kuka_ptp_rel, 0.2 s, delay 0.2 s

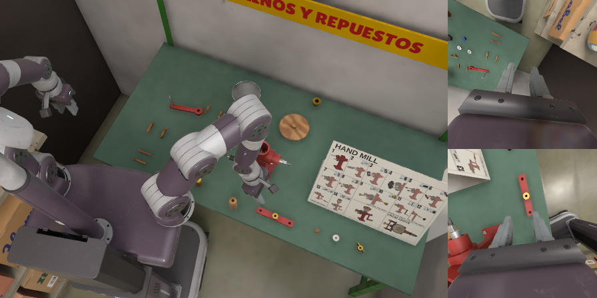R joints 47 41 25 124 43 -26 -159, 210 -446 151, -11 -33 -94, -94 33 -1, 42. L joints 6 -4 14 129 0 40 -6, 313 214 382, 0 0 -100, 0 100 0, 34. Torso joints 817. Base. Camera -232 -443 1515, 39 11 -91, 18 -98 -4

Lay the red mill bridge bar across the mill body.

R: PTP_REL {A1 6.98, A2 6.24, A3 0.45, A4 -10.55, A5 -16.88, A6 9.62, A7 7.33}
L: PTP_REL {A1 0.03, A2 0.06, A3 0.01, A4 -0.05, A5 0.01, A6 -0.01, A7 -0.04}
